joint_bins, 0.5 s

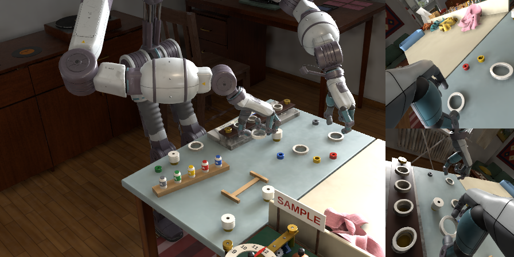R joints 53 47 -65 104 51 -49 9, 632 -118 836, 1 0 -100, 71 70 1, 30, tips 24 23 137, 24 92 136, 9 55 80. L joints 63 35 -70 83 43 -49 30, 787 121 824, -1 -1 -100, -93 36 0, 37, tips 23 -18 146, 23 -97 142, 9 -55 93. Torso joints 550. Base. Camera 1504 -1176 1673, -65 57 -51, 68 73 -6

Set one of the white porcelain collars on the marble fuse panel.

105 116 134 174 54 80 220 33 128 128 128 128 128 128 128 129 128 130 127 124 125 129 131 129 73 128 128 126 128 128 127 128 128 128 127 128 128 128
